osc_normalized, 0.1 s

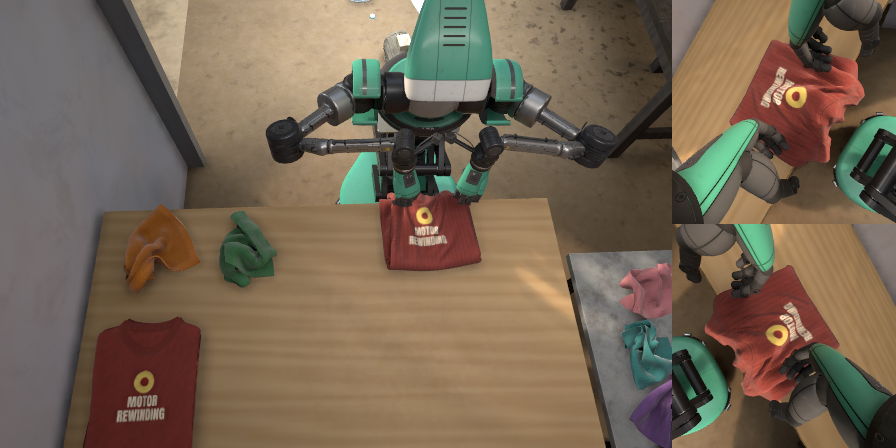R 366 -93 900, -36 -19 -91, 82 40 -41, 41, tips 15 19 125, 21 75 125, 4 75 125, -13 75 122, -28 77 110. L 357 92 899, -38 16 -91, -84 36 41, 42, tips 15 -19 124, 21 -75 125, 4 -75 125, -12 -75 121, -28 -77 109. Base. Camera 1041 -292 2176, -40 0 -92, 0 100 0

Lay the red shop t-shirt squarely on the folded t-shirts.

[0.058, 0.001, -0.001, 0.014, -0.028, -0.014, 0.08, 0.000, 0.000, 0.000, 0.000, 0.000, 0.000, 0.000, 0.000, 0.000, 0.000, 0.000, 0.000, 0.000, 0.000, 0.000, 0.052, 0.005, -0.001, -0.014, -0.028, 0.000, 0.03, 0.000, 0.006, 0.000, 0.000, -0.006, 0.000, 0.000, -0.013, 0.000, 0.000, -0.006, 0.000, 0.000, -0.006, 0.000, 0.000, 0.000, 0.000]
